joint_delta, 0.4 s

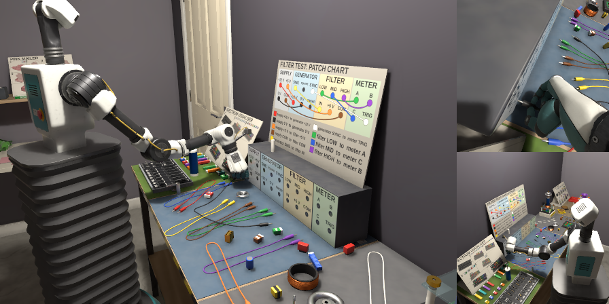R joints 34 9 59 -14 -86 118, 569 -381 38, 40 18 -90, -38 -86 -34, 1, tips 19 33 107, 19 53 109, 6 45 62, -10 44 55, -22 42 50. Torso joints 446. Base. Camera -493 -1337 637, 68 67 -32, 69 -72 -3

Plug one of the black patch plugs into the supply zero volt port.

R516497476495498510499t499512492i503485490m500500500r499500500l501500500 B500500500
